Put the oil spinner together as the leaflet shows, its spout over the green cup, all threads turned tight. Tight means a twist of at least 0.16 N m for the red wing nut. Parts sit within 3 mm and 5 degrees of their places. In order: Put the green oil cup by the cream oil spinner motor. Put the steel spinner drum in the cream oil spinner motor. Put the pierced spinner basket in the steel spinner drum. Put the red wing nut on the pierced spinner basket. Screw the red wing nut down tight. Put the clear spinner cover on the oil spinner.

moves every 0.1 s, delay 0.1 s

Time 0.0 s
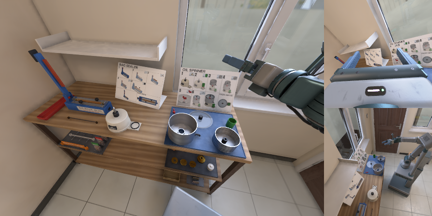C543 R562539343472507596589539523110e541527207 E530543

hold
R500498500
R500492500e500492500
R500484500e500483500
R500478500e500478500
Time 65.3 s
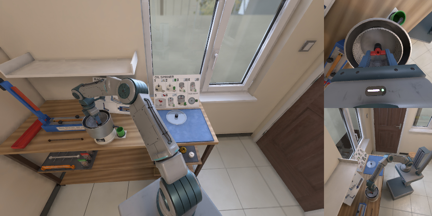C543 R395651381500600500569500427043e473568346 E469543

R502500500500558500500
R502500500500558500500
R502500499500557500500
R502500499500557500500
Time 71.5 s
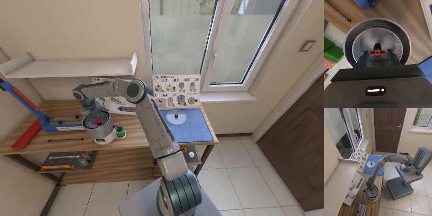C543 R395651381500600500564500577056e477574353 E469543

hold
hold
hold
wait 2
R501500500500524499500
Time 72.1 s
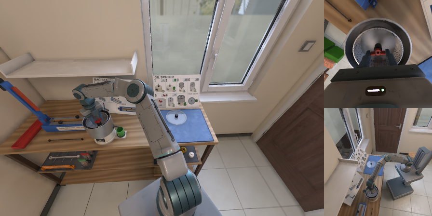C543 R395651381500600500564500577043e477574353 E469543

R501500500500547499500e496494494
R501500500500557500500
R501500501500557500500
R501500501500558499500
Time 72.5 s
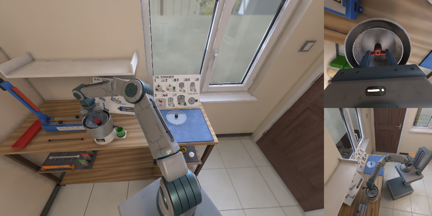C543 R395651381500600500594500534043e476572351 E469543

R501500501499558500500
R501500500499558500500
R501500500499558499500e494494492
R502500500500558499500
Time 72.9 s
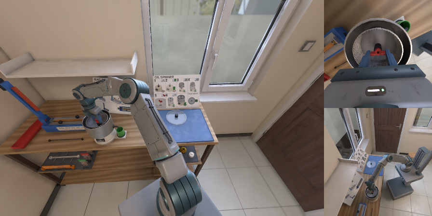C543 R395651381500600500588500453043e473568347 E469543

R502500500500558499500
R502500500499558499500
R502500500499558500500
R502500500499558500500
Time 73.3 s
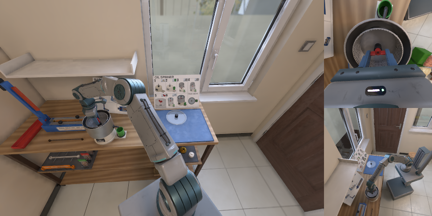C543 R395651381500600501523501403043e470565342 E469543

R502501500499558499500
R502501499499558499500
R502501499499557500500
R502501499499557500500e494498492
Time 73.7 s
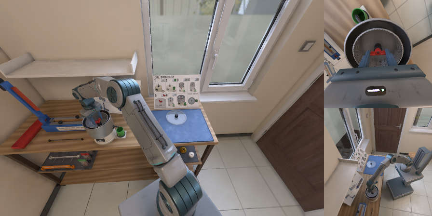C543 R395651381500600501443501418043e466562337 E469543

R502501499499558500500
R502501499499558500500
R501501499499558500500
R501501499499558501500
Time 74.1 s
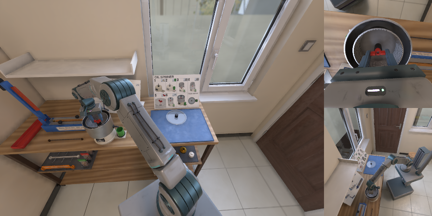C543 R395651381501600501401501487043e463561333 E469543

R501501499499558501500
R500501498499557501500
R500501498499557500500
R500501498500557500500
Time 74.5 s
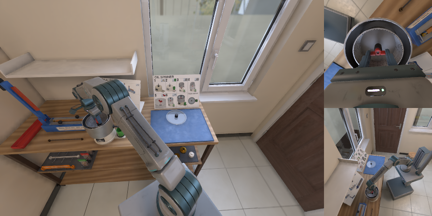C543 R395651381500600500424500565043e458560328 E469543

R500501499500558500500
R500501499499558500500
R500501499500557500500e492501491
R500501499500557500500
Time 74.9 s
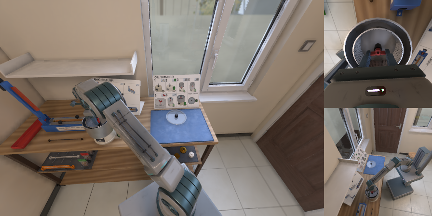C543 R395651381500600500498500600043e454561323 E469543

R500502499499554500500
R500502499500535500500
R500501499500513500513
hold
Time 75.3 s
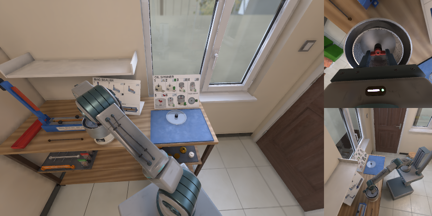C543 R395651381500600501563499577043e451561320 E469543

R500501500
hold
hold
hold
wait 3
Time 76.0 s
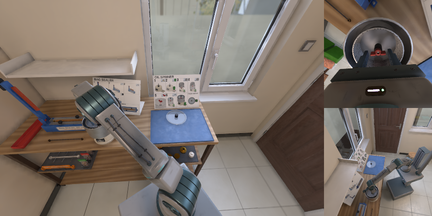C543 R395652381500600500564500577056e451561320 E469543

hold
R500500500500477500500
R500500500500454500500
R500499500500443500500
R500499500500443500500
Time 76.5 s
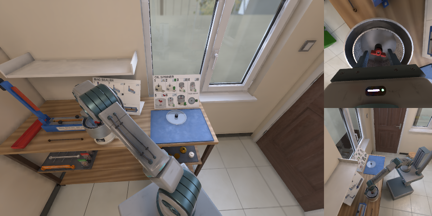C543 R395652381500600500527500596056e453561321 E469543

R500499500500443500500
R500500500500443500500
R500500500500442500500
R500500500500442500500
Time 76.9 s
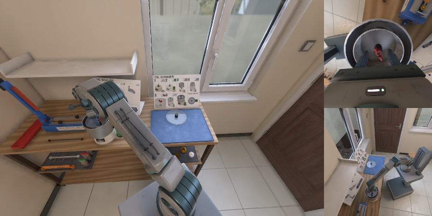C543 R395652381500600500447500585056e456560326 E469543

R501499500500443500500
R501500500500443500500
R500500500500443500500
R500500501500442500500
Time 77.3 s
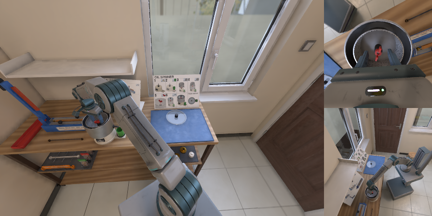C543 R395651381500600501401500517056e460560330 E469543

R500499501500442500500
R500500500500443500500
R500500499500443500500
R500500500500443500500
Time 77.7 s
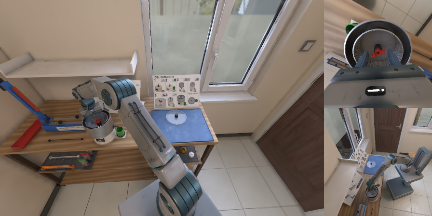C543 R395651381500600500421500438056e464562335 E469543

R501500500500443500500
R500500500500442500500
R500500500500442500500e510507514
R500500501500443500500
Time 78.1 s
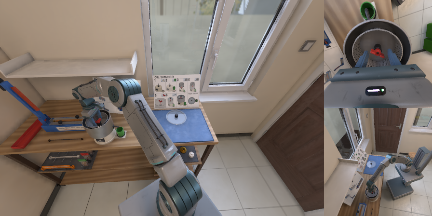C543 R395651381500600500494500400056e467563339 E469543

R501500500500443500500
R500500500500443500500
R500500499500442500500
R500500501500442500500
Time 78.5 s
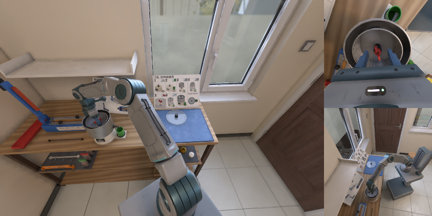C543 R395652381500600500570500428056e471566344 E469543

R501500500500443500500
R500500500500443501500
R500500500500443501500e509509511
R501500500501443500500
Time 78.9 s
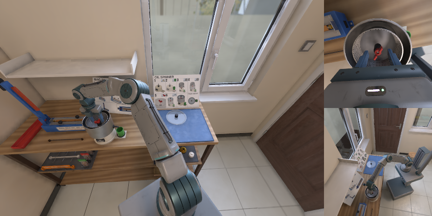C543 R395652381500600500600500504056e473570348 E469543

R500500500501442500500
R500500500500446500500
R500500500500466500500
R500500500500487500500
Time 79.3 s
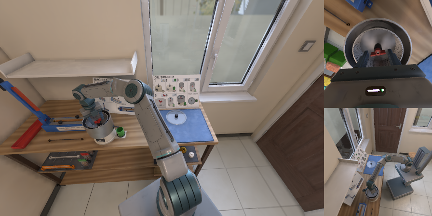C543 R395652381500600500568500573056e476573352 E469543

hold
R500500500
R501500500500501500482
hold
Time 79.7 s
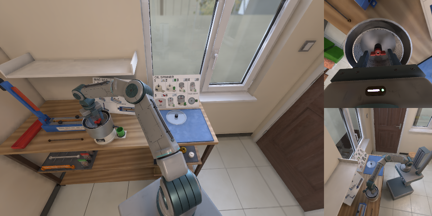C543 R395652381500600500564500577056e476574352 E469543

R500500500500500500500
hold
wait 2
R500500500500522500500
R500500500500544500500e498496496
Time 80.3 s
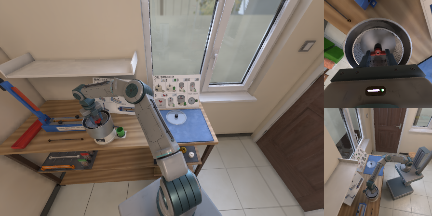C543 R395652381500600500565500576043e476574352 E469543

R500500500500554500500
R500500500500554500500
R500500500500554500500
R500500500500554500500
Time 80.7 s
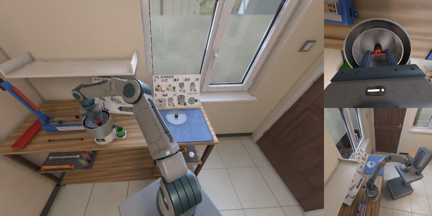C543 R395652381501600500599499517043e474571350 E469543

R501500500500554500500
R501500500500554500500
R501500500500555500500
R501500500500555500500
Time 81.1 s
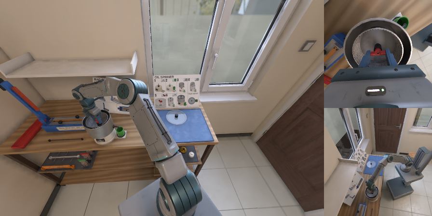C543 R395652381501600500582500442043e472567345 E469543

R501500500500554500500
R501500500500554500500
R501500500500554500500e495495492
R501501499500554500500
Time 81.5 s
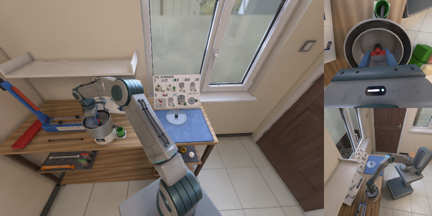C543 R395652381500600500516500401043e468564341 E469543

R501501499500554500500
R501501499500554500500
R501501499500555500500
R501501499500555500500
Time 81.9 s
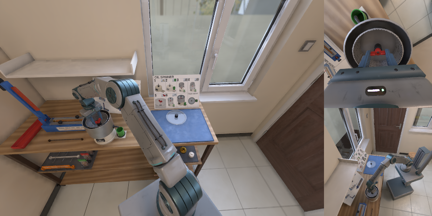C543 R395652381500600500441500419043e465563337 E469543

R501501499499554500500
R500501498499554500500
R500501498500554500500
R500501498500554500500
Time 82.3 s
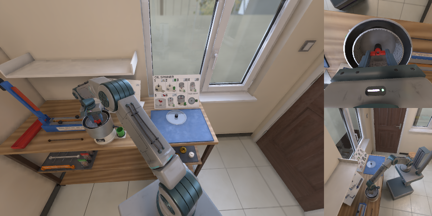C543 R395652381500600500401500485043e461561332 E469543

R500501498499554500500
R500501498499554500500e493500492
R500501498500554500500
R499501498500554500500
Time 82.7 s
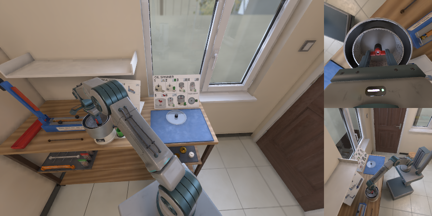C543 R395652381500600500420500560043e458561328 E469543

R499501498499554500500
R499501498500554500500
R499502498500554500500
R499502498499554500500
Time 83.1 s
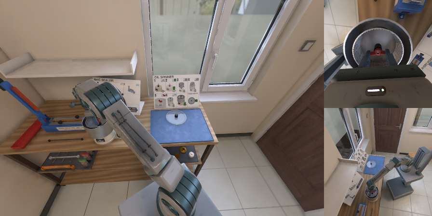C543 R395652381500600500486500599043e454561323 E469543

R499502499499554500500
R499502499500551500500
R499502499500533500500
hold
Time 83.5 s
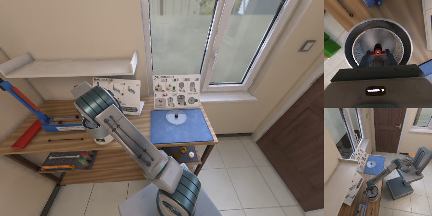C543 R395651381500600500559499581043e450562319 E469543

hold
hold
R500502499500501500513
hold
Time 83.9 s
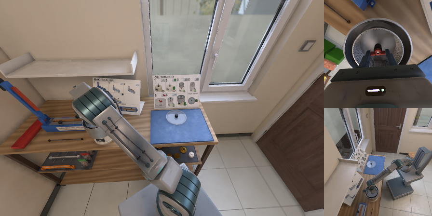C543 R395651381501600500568499574043e449562318 E469543

R499501500
hold
R500493500
R501482500
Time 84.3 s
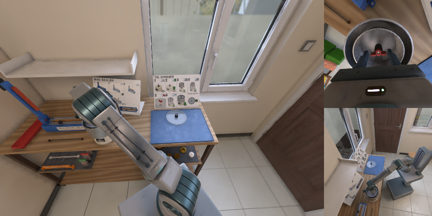C543 R395652381501600500568499573056e449562318 E469543

R501472500
R501469500
R500476500
R500489500
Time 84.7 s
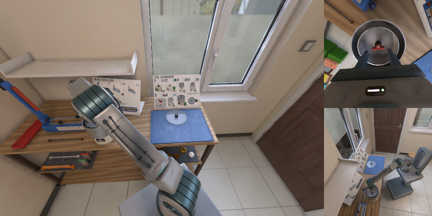C543 R395641381500600501568499573056e451559317 E469543

hold
R500500501
hold
R512499503501501502500e503492493
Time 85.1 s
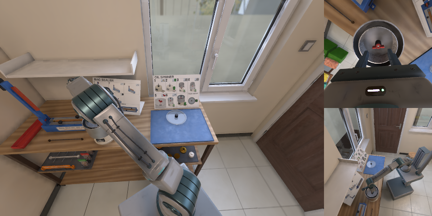C543 R395639381501600500568499573056e452558317 E469543

R531498509504504504500e512478485
R547496513507507506500
R552495515508507506500
R552496516508507506500
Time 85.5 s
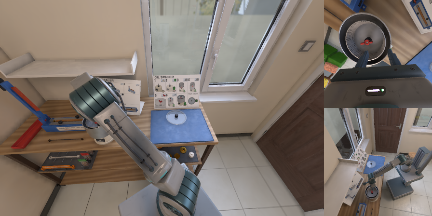C543 R409638385494600507573499568056e457551313 E469543

R551496515507507506500
R552496515507508506500
R552495515508508506500
R551496515508507506500
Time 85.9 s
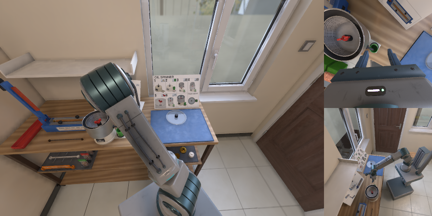C543 R431637391487597519580499560056e470540309 E469543

R551496515508507506500
R551497516508507505497
R552498516508508505500
R553498515508508505500
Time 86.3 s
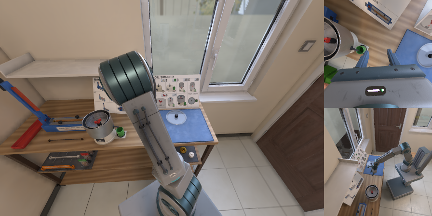C543 R452635397481593532586499551053e482533308 E469543

R553499515509507505500
R551502515509507504500
R550506515509508504500
R542508513508506503500
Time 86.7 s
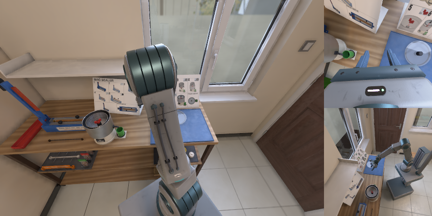C543 R474636404479587546591500542053e495529309 E469543

R530508509506504502500
R518507506504503501500e515501508
R514507505503503501500e513502507
R514508505504502501500e520502509
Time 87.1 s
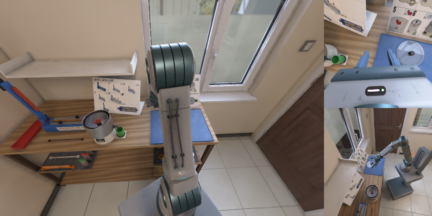C543 R486639407480582554593499536053e505529313 E469543

R517508505504502501500e528503510
R516509503502502501500e518503508
R513509503502502501500e498503506
R510508504503502501500e486503506
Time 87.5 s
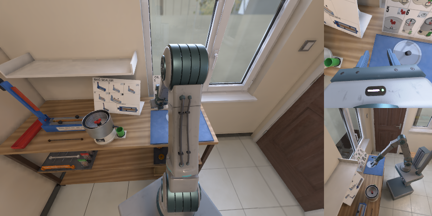C543 R492643409480580557595500533053e513530317 E469543

R511508505504503501500e485503506
R514509504503503501500e487504507
R513509504503502500500
R514510504504502500500
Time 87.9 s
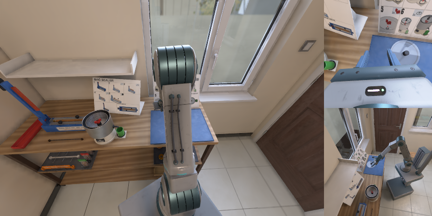C543 R498647410482577562596499529053e508532320 E469543

R523519507506504502500
R535528511508506503500
R542533513509508502500
R543533512510508502500
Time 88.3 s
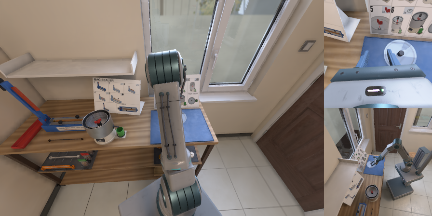C543 R509656414484570570597500523053e503537328 E469543

R541533511510508502500
R541532511510507502500
R537530510509506502500
R531525508507506501500
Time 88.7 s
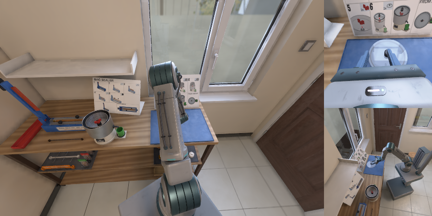C543 R526669418490559580599500512053e503552346 E469543

R518514505504504501500
R506505501502501500500
hold
hold
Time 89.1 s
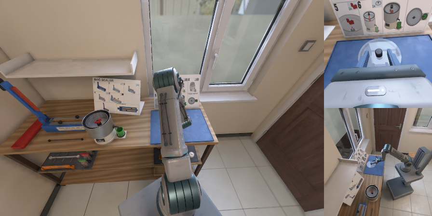C543 R532674420493555583600500508053e506561354 E469543

hold
hold
R500509510
R500519519
R499525519
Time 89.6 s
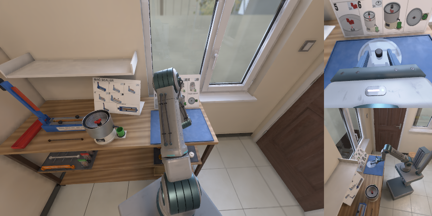C543 R532675422493555584600500508053e505563355 E469543

R499522512
R500513505
hold
R500500500
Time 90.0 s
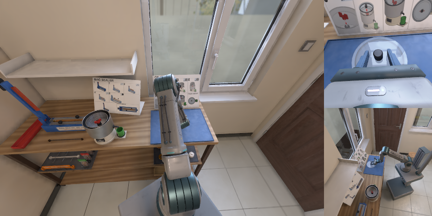C543 R532684427493555583600500508053e505571360 E469543

hold
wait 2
R500500500500501500461
hold
hold
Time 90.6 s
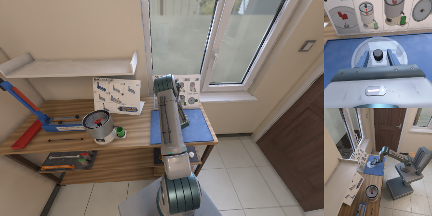C543 R532684427493555583600500508053e505572360 E469543

hold
hold
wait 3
R493484497500498500500
R483467494500496500500
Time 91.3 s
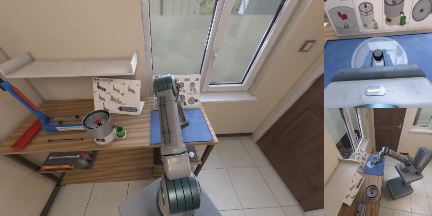C543 R532684427494555583600500508027e505572360 E469543

R471458489500495500500
R462459486500493500500
R459460486500492500500
R459459485500492501500
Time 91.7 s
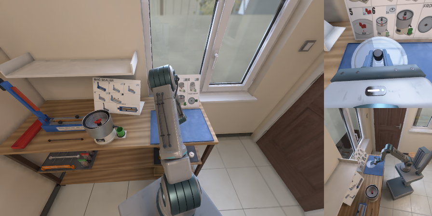C543 R519667422487555583599500516027e501557350 E469543

R459459485500492501500
R458460485500492500500
R458460485500492500500
R459460485500492500500
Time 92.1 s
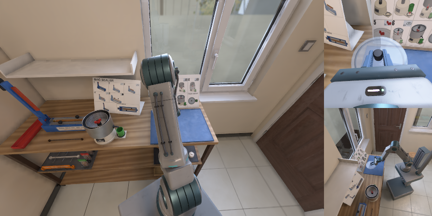C543 R502651416477555580596500527027e499542333 E469543

R458462484500492500500
R456466484500492500500
R454472483501492500500
R452479482500492501500
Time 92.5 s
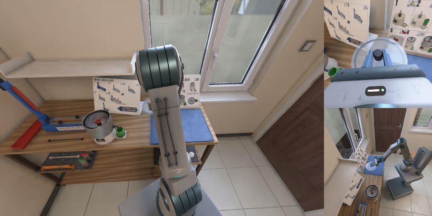C543 R484635410468555577593500538027e499531316 E469543

R449487481500492501500
R447493480500492500500
R445498479500492500500
R444500479500492500500
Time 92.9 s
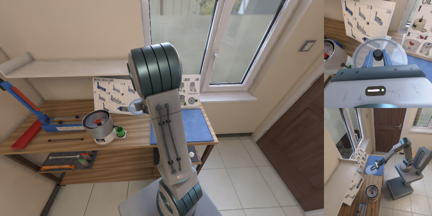C543 R462631402460555573588500548027e497528307 E469543

R444501479500492500500
R445502478500492500500e475504491
R445503478500492501500e467507487
R444504478501492501500e464509485
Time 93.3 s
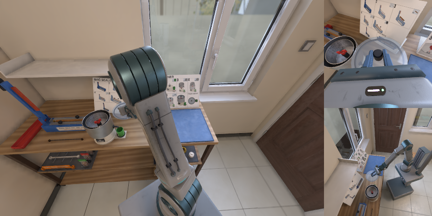C543 R439631393451555568581500558027e489529304 E469543

R445505479500492500500e466510485
R446504479500493500500e468510485
R448503479500493500500e471510486
R454503481500493500500e475511487
